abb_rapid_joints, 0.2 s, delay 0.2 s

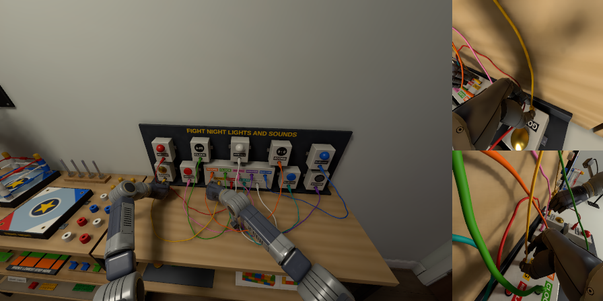R joints -3 43 -46 59 20 -27 -73, 679 92 50, 92 -6 -40, -1 99 -16, 8, tips 15 30 125, 15 63 125, 6 43 75, -10 40 66, -21 39 59. L joints 23 37 4 65 36 -67 -167, 678 375 49, 93 24 -29, 1 76 65, 5, tips 15 -33 124, 15 -62 125, 7 -43 74, -10 -40 64, -21 -39 57. Torso joints 544. Base. Camera 124 8 627, 84 7 -54, 8 -100 0
T_ROB_R: MoveAbsJ [-3.4,43.4,-45.9,59.3,20.3,-26.9,-73.0], vmax, fine, tool0;
T_ROB_R: g_MoveTo 8.2;
T_ROB_R: Set_thumb [15.0,30.2,124.7];
T_ROB_R: Set_index [15.4,63.3,125.0];
T_ROB_R: Set_middle [6.4,43.4,74.8];
T_ROB_R: Set_ring [-9.9,39.8,66.4];
T_ROB_R: Set_little [-21.0,39.2,59.1];
T_ROB_L: MoveAbsJ [22.8,36.9,4.1,65.3,36.1,-66.6,-166.8], vmax, fine, tool0;
T_ROB_L: g_MoveTo 4.6;
T_ROB_L: Set_thumb [14.7,-32.9,124.1];
T_ROB_L: Set_index [15.3,-61.9,125.3];
T_ROB_L: Set_middle [6.6,-43.1,74.1];
T_ROB_L: Set_ring [-9.8,-40.0,63.5];
T_ROB_L: Set_little [-21.2,-39.4,57.3];
Set_torso [544.3];
Set_base [0.0,0.0,0.0];

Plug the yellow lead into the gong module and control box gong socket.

T_ROB_R: MoveAbsJ [-3.1,43.3,-46.0,59.4,20.5,-26.9,-73.3], vmax, fine, tool0;
T_ROB_R: Set_thumb [15.0,29.7,124.4];
T_ROB_R: Set_index [14.7,63.1,124.9];
T_ROB_R: Set_middle [6.3,43.3,75.2];
T_ROB_R: Set_ring [-9.9,39.9,66.2];
T_ROB_R: Set_little [-21.6,39.2,59.5];
T_ROB_L: MoveAbsJ [22.8,36.9,4.1,65.5,36.0,-66.8,-166.5], vmax, fine, tool0;
T_ROB_L: g_MoveTo 7.2;
T_ROB_L: Set_thumb [14.7,-31.0,124.4];
T_ROB_L: Set_index [14.7,-63.1,125.5];
T_ROB_L: Set_middle [6.5,-43.3,74.8];
T_ROB_L: Set_ring [-9.8,-40.0,65.9];
T_ROB_L: Set_little [-21.2,-39.5,59.0];
Set_base [0.1,0.0,0.0];
